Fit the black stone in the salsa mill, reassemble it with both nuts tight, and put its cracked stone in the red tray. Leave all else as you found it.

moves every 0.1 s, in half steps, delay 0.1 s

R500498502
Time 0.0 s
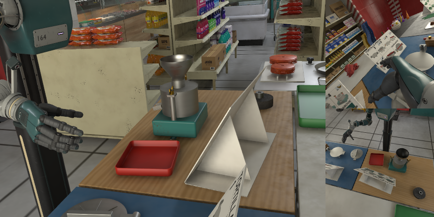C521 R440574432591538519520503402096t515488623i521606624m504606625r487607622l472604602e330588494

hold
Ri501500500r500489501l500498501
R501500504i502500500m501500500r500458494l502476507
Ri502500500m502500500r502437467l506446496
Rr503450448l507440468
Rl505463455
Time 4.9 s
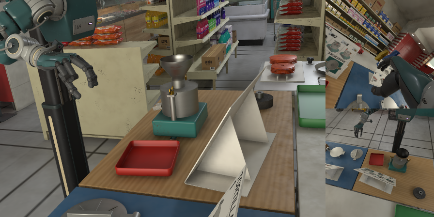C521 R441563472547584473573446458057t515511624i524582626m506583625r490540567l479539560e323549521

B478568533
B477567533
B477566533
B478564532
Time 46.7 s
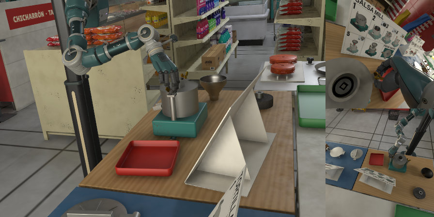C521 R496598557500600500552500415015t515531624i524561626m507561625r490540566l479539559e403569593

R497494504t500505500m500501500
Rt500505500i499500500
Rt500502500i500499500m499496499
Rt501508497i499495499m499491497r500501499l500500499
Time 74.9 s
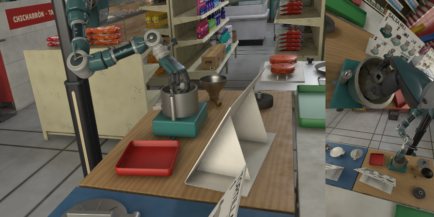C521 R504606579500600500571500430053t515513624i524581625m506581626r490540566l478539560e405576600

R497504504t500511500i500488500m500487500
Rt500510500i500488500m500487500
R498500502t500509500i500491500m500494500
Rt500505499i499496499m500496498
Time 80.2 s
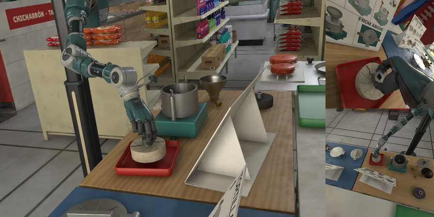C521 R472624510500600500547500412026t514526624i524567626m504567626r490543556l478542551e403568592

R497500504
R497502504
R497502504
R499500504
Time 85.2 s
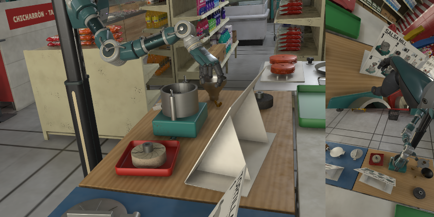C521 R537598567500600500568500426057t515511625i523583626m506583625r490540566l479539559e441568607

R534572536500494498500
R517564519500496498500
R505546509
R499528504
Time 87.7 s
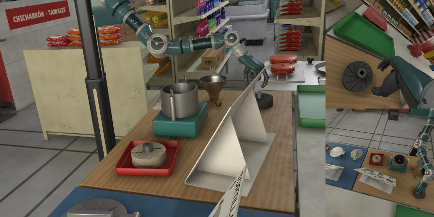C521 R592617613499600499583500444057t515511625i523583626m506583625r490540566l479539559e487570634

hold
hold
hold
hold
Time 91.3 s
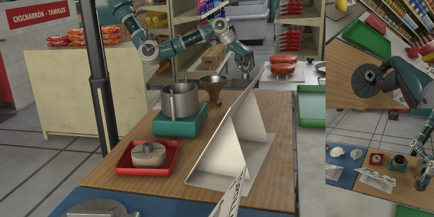C521 R577600614501600499584499446000t516549616i521555622m505554620r490541557l478541551e475576625

R430438484502512502500
R517514505500498500500t499484508i502504503m501507505r500499510l501498509
Rt499495504i499500501m501503503r500499509l501498508
Rt501511496i497492497m500496499r500500504l500499504
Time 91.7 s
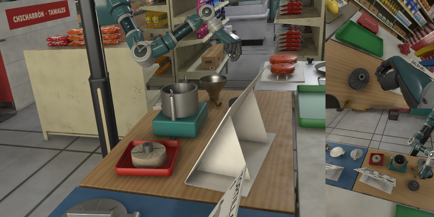C521 R568591612503600499581498442000t517549618i524555624m505551621r490541558l479540553e471576622

Rt504528485i497484493m499486493r500500497l500500498
Rr500500497
R496506501t499483505i501508502m501511504r500500502l500500502
R502522500500498500500t499472507i501513502m502521506r500500504l500499503
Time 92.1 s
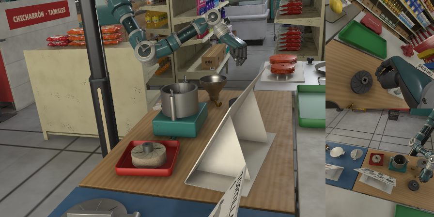C521 R572594613502600499582498443000t516554617i524554624m504546619r490540562l479539556e473576623

R504542499t499467507i499516501m502525505r500500504l500500502
R503560494500496502500t500474502i499519500m502521501l500500501
R503570492500494502500t500481500i499517500m501517500
R505572493500494500500t500488500
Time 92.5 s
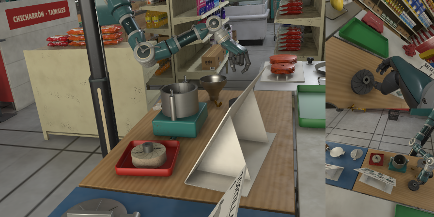C521 R573602612501600499583499445034t515522624i524571625m506572625r490540566l478539559e471577624

R505564495500494500500
R503548496500496500500
R501530496
R498512498
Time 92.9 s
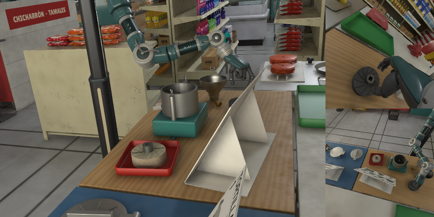C521 R574616611500600500586500448057t515510624i524582625m506583625r490540566l478539559e470579626

R498502502
hold
hold
R500514502500492500500
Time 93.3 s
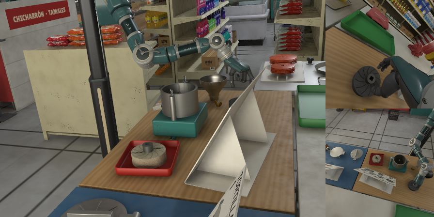C521 R574618610500600500586500448057t515510624i524583625m506583625r490540566l478539559e470579626

R502532502500484500500
R502542500500482500500
R502544502500484500500
R500542502500490498500
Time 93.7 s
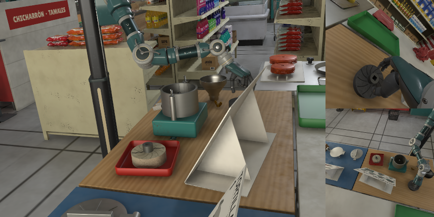C521 R575626610500600500591500458057t515510624i524583625m506583625r490540566l478539559e469579626

R497534504t500505500i500497500m500497500
R497522504t500510500i500492500m500492500
R498510502t500513500i500488500m500488500
R498504502t500511500i500488500m500488500
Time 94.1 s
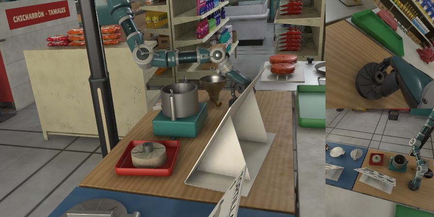C521 R575632610500600500592500460045t515517624i524577625m506577625r490540566l478539559e469580627

Rt500510500i500488500m500488500
Rt500506500i500489500m500489500
Rt501511497i499495498m500495498r500500499l501500499
Rt503527491i498489495m499490494r500500497l501500497
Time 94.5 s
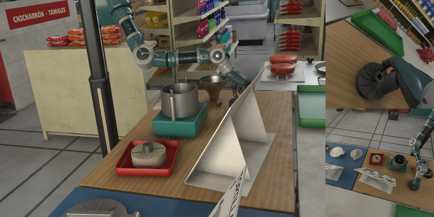C521 R575633610501600500592499460030t515523625i524567627m507568627r490540566l478539559e469580627

Rt505538484i497484493m499485491
Rt504536485r500500497l501500497
Rt505536485i497479494m499480493r500500497l501501498
R500488502l500501498
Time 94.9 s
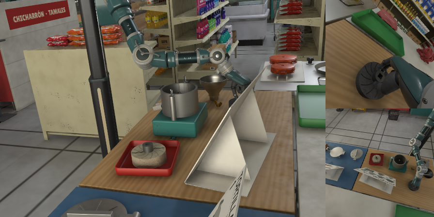C521 R575633610500600500592500460027t514526624i524569625m506569625r490540562l479539556e469580627

R500472502t505536485m500480492r500500497l500500498
R494448501500502500500i498479493l500500498
R488422500498504500500t504537484r500500497l500501498
R478402500498508500500
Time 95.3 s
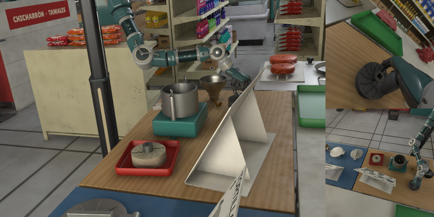C521 R574627610500600500591500460027t516525624i524568626m507567625r491540559l479540553e468580626

R468394499500510498500
R462394499500514498500r499501498l500501499
R460396499500516500500
R458398499500516502500e496484475
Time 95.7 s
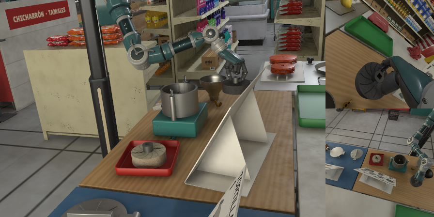C521 R567607610501600500588499452027t516526624i524568626m507567625r490541557l479541552e464578621

R458398499500516502500r500502499e498482475
R458400499500514500500e501482480
R458402499500512500500e505482481
R464416500500510500500e507482481
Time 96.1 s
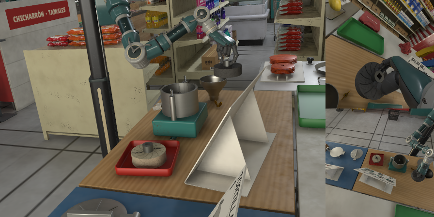C521 R558587610501600500582499442027t515526624i524568626m507567625r490543556l478542551e463575617

R472436499500506500500
R484458499
R492478501500502502500
hold
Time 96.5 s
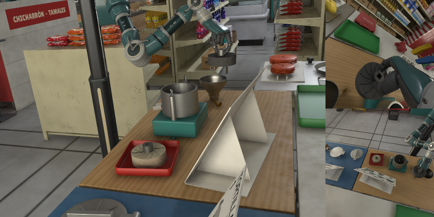C521 R553577609500600500579499439027t515526624i524568626m507567625r490543556l478542551e463573614

R498492502500500500500
hold
B496499496
B484495484
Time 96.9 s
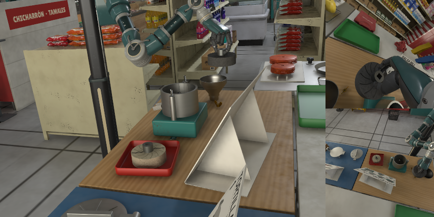C521 R553577609500600500579500439027t515526624i524568626m507567625r490543556l478542551e464572614

B469491469
B456489457
B451488451
R493490503 B454488454
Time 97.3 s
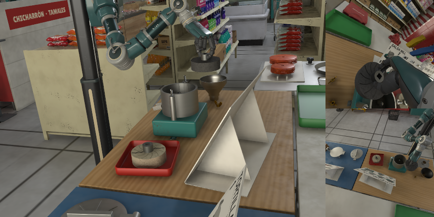C521 R528577592500600500573500431027t515526624i525568626m507567625r490543556l478542551e444572607

B464490464
B479494480
hold
hold
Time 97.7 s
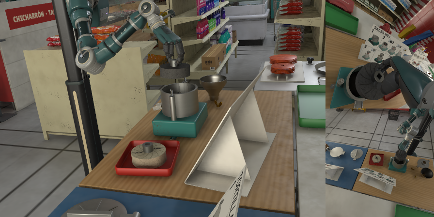C521 R501576578500600500566500425027t515526624i525568626m507567625r490543556l478542551e417572600

hold
hold
hold
hold
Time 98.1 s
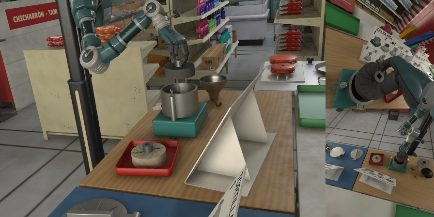C521 R506577579500600500566500425027t515526624i525568626m507567625r490543556l478542551e418572601

hold
hold
hold
hold
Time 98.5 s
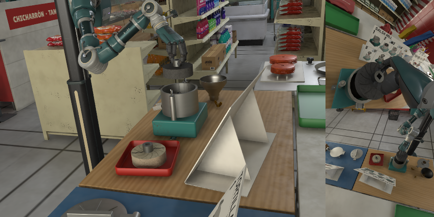C521 R505577579500600500566500425027t515526624i525568626m507567625r490543556l478542551e418572601

R495506503
R495520503500498500500
R496530501
R498530502
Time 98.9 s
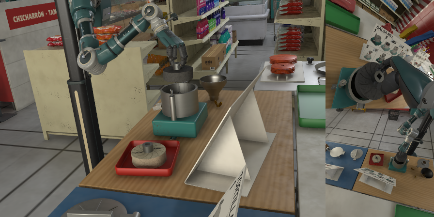C521 R504582579500600500567500426027t515526624i525568626m507567625r490543556l478542551e415574602

R497530504
R497528504
R498524502
R498518502
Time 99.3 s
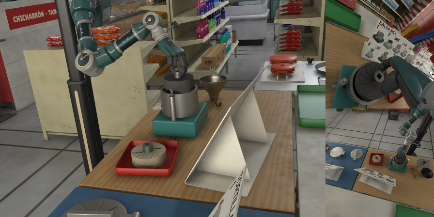C521 R504589579499600500567500426027t515526624i525568626m507567625r490543556l478542551e413576604

R497504504t505536484i496479492
hold
hold
hold
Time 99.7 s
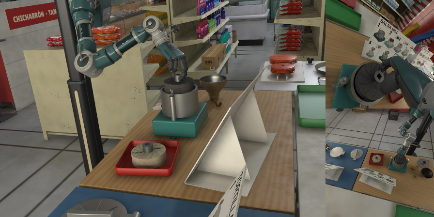C521 R504592579500600500567500426027t516526624i523568626m507567625r490543556l478542551e412577605

R498492502500498500500
R498496502
R498500502
R497504504
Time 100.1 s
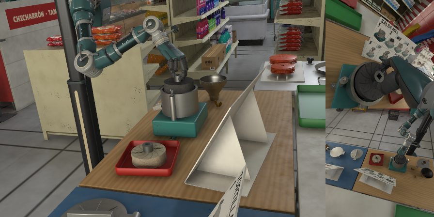C521 R504592579499600500568500426027t516526624i523568626m507567625r490543556l478542551e411577605

R497504504
R498502502
R498502502
R497502504
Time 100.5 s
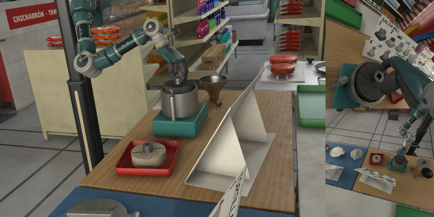C521 R504595579499600500567500426027t516526624i523568626m507567625r490543556l478542551e411578605

R497502504
R497504504
R497504504t503536485
R497502504
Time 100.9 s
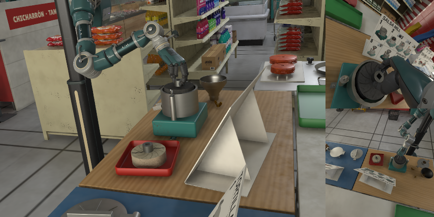C521 R504598579499600500567500426027t516526624i523568626m507567625r490543556l478542551e410578606

R497502504
R497504504
R497504504
R497504504
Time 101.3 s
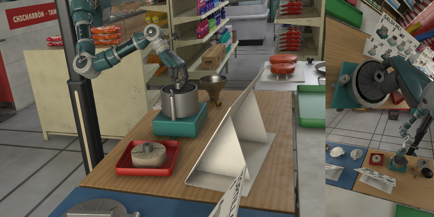C521 R504600579499600500568500426027t516526624i523568625m507567625r490543556l478542551e409579607

R497504504
R497504504
R497504504
R497504504
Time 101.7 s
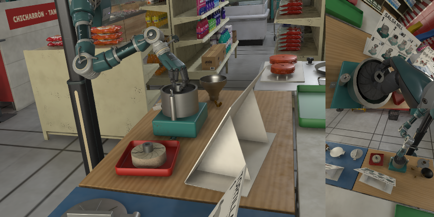C521 R504602579500600500568500426027t515526624i523568625m507567625r490543556l478542551e409580607

R497504504
R499504504
R499504504
R497504504
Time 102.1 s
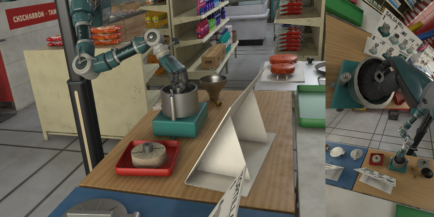C521 R504605579499600500568500426027t514526624i523568625m507567625r490543556l478542551e408580608

R497504504
R499502504
R499502504
R499504504
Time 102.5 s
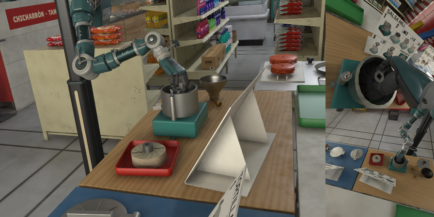C521 R504607579499600500568500426027t514526624i523568625m507567625r490543556l478542551e408581609

R497492504
hold
R499492504
hold
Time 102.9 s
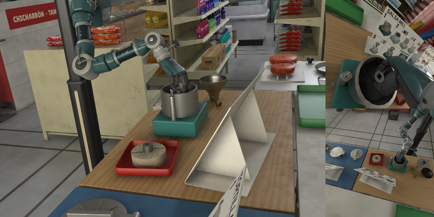C521 R504607579499600500568500426027t514526624i523568625m507567625r490543556l478542551e408581609

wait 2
R499494506t504531489i499482495m499484493
R499500506t501514496i500492498m500493497
Rt500499500i499500500m501500500
R499496504500498500500t500499500i499501500m500501500
R499480504t500499500i499502500m500501500
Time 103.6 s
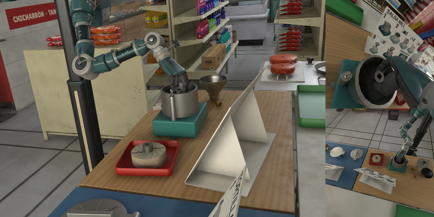C521 R504607579500600500568500426030t514524624i523569626m507569626r490543556l478542551e408581609

R497462504500500500500t500499500i500502500m500502500
R497446504t501496500i500504500m500504500
R496440501t501491500i500509500m500509500r500498503l500498504
R496450501t501488500i500513500m500513500r500498506l500499503
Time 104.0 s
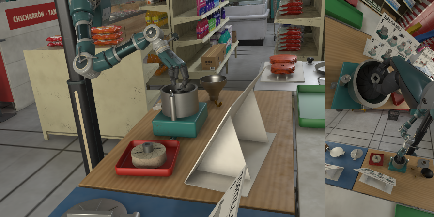C521 R504598579500600500568500427037t514521624i523573626m507572626r490543556l478541551e409579607

R498466502i501509500m500509500r500499504l500499506
Ri501503500r500500502l501499504
R500494502t500499500r500500502l501499504
hold
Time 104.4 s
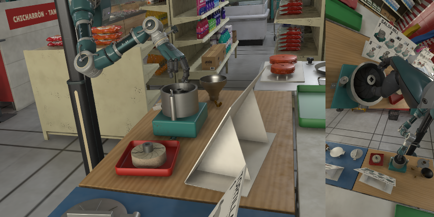C521 R504592579500600500568500427058t515510624i524583626m507583626r490541561l479539558e411577605

Rr500500502
R497496504t500498500i500503499m500502499r500500502l500500501
R497480508500500498500t500492500i500508500m500508500r500500502
R497464518502498498500t501490500i500510500m500510500r500500502
R499462542505498497500
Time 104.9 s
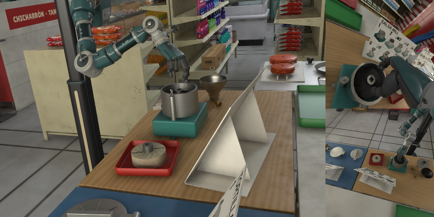C521 R504591579500600500568500427063t514508624i524586625m507586625r490541564l479539560e412577605

R498470571507498495500
R498486593509496493500t500499500
R499502603510494491500
R497516603512494490500
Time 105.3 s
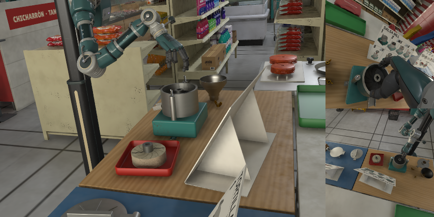C521 R504585593504600505569501428078t515500624i524593626m507593625r490541565l479539560e414580608

R497524603512494490500
R497530601514494488500e476528545
R497536599514492488500
R498540597514492488500
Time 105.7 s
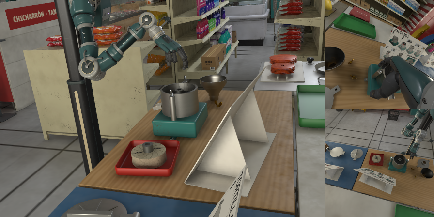C521 R505590616512598514573501431078t515500624i524593626m507593625r490541565l479539560e411586618

R498542597514494488500
R498546597514494488500
R498548595514494488500
R499552591514494488500
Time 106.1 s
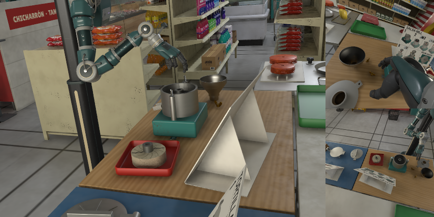C521 R505599637519595525576501435078t515500624i524593626m507593625r490541565l479539560e404592631

R497556589512494488500
R497562587512494488500e461506540
R498564581510494490500e470500511
R499566567507496493500e477498506
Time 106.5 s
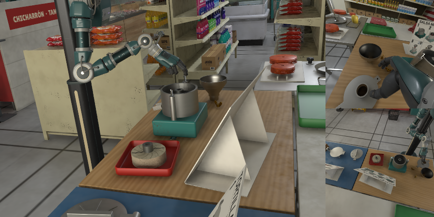C521 R506612657526590535579501439078t515500624i524593626m507593625r490541565l479539560e395595642

R497564552507498495500e479500515
R496550534505498495500e486500508
R497530516503498496500e493498493
R497514504e500498490
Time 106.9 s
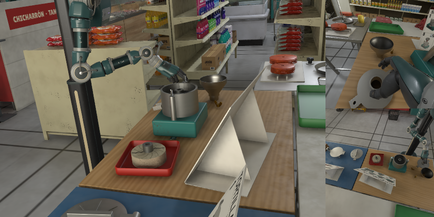C521 R506626669529587540581500441078t515500624i524593626m507593625r490541565l479539560e391594643

Re501498494
hold
hold
hold
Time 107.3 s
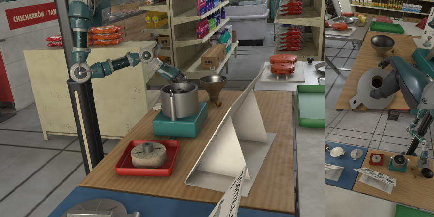C521 R506627669529587540581500442078t515500624i524593626m507593625r490541565l479539560e391594643

hold
R500500500
R502500500
hold
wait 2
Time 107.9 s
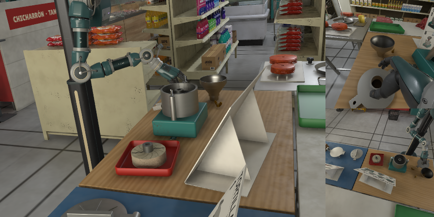C521 R506627668529587540581500442078t515500624i524593626m507593625r490541565l479539560e391594643

R498514502500502500500
R498528502
R498536502
R498538502
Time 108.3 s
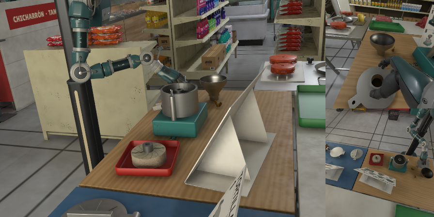C521 R506631668530587540581500441078t515500624i524593626m507593625r490541565l479539560e391594644

R498536502
R498530502t500503500i500498500m500497500
R498520502t500509500i500492500m500492500
R498510502t500512500i500489500m500488500
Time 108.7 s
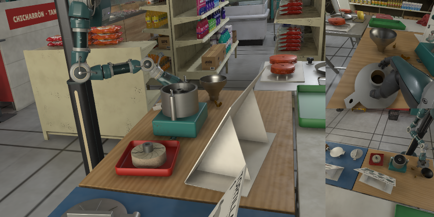C521 R506638668530587540581500441074t515502624i524592626m507591625r490541565l479539560e390594645

R500504502t500512500i500489500m500488500e504498490
R500502502t500511500i500488500m500488500e505498483
Rt500510500i500488500e504498489
R498500502t500505500i500498500m499497499
